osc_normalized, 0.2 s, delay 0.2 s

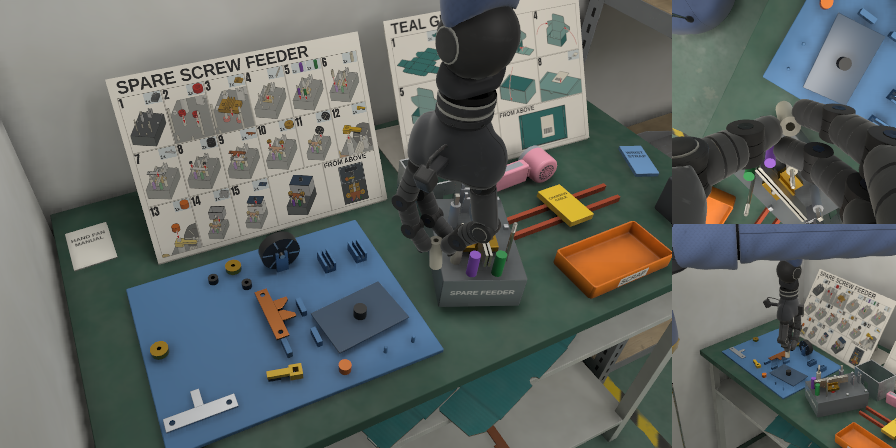R 557 -267 210, 0 0 -100, 99 13 0, 0, tips 0 -12 176, 15 15 179, -15 3 175. Base. Camera 268 198 734, 52 -51 -69, -69 -72 0

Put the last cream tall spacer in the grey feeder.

[-0.041, -0.287, 0.003, 0.006, -0.024, -0.198, 1.00, 0.000, 0.000, 0.000, 0.000, 0.000, 0.000, 0.000, 0.000, 0.000, 0.000, 0.000, 0.000]
